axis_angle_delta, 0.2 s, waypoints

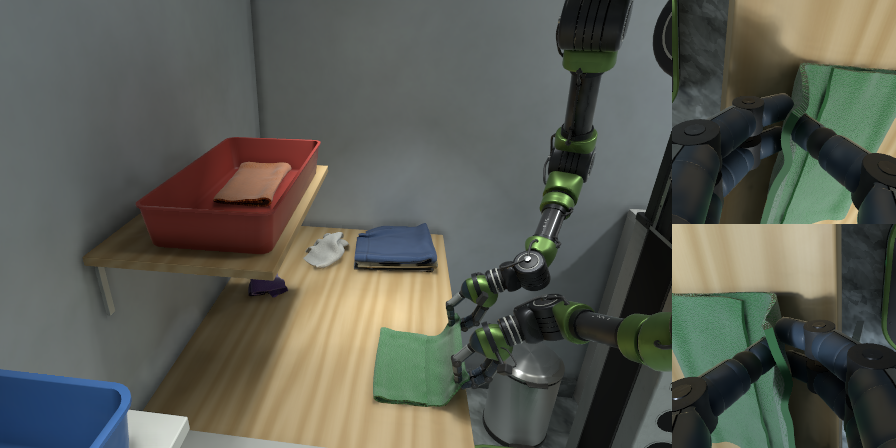R 293 -114 69, 41 -2 -91, -91 4 -41, 0, tips 0 -8 145, 12 3 147, -12 3 147. L 297 86 70, 41 2 -91, 91 11 41, 0, tips 0 9 145, 12 -3 146, -12 -4 147. Base. Camera 470 873 806, 12 -90 -43, -99 -14 0

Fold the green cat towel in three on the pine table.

right position: 2.5 0.0 1.8; rotation: 0.04 1.00 0.05 9.7; gripper: 0.1; thumb: 0.0 3.2 -2.1; index: 0.0 -2.6 -1.7; middle: 0.0 -2.6 -1.6
left position: 2.5 0.1 1.7; rotation: -0.04 1.00 0.00 9.6; thumb: 0.0 -3.3 -2.2; index: 0.0 2.6 -1.5; middle: 0.0 2.6 -1.6
base: 0.0 0.0 0.0
